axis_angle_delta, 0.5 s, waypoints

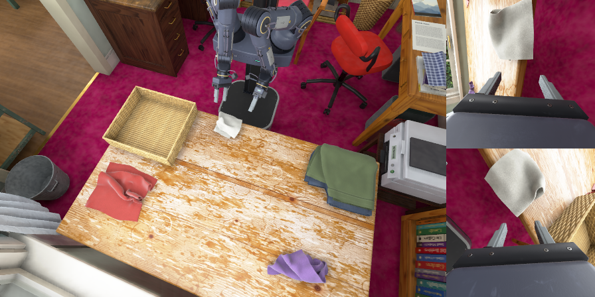R 436 -81 833, 62 6 -78, 72 -42 55, 60. L 428 100 815, 73 -16 -66, -67 -4 -74, 82. Base. Camera 1133 221 1837, -38 -17 -91, -33 94 -4

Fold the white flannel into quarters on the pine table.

right position: -0.2 0.1 -1.1; rotation: -0.35 -0.55 0.76 10.0
left position: 0.0 -0.8 -1.4; rotation: 0.30 -0.62 -0.73 6.8; gripper: 8.7
base: 0.0 0.0 0.0
